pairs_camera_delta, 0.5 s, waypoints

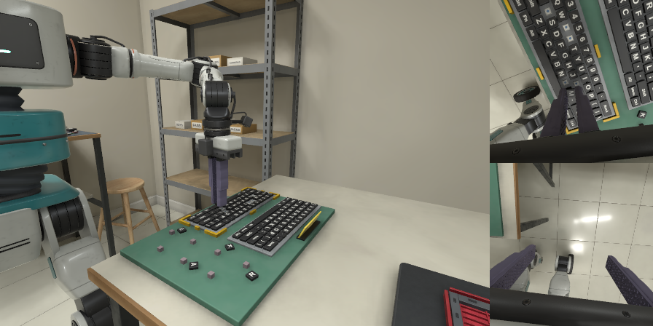R -370 -20 207, 0 97 24, -63 19 -75, 128. L -66 93 648, 0 97 24, 67 18 -72, 15. Base. Camera 1049, 0 -97 -24

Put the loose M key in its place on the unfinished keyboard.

R: position x=+0 y=+0 z=+0 | L: position x=+5 y=+4 z=+19 rotation rx=+0.1 ry=-12.0 rz=-2.8 grip=-15 | base forward=+0 left=+0 turn_left=+0.0
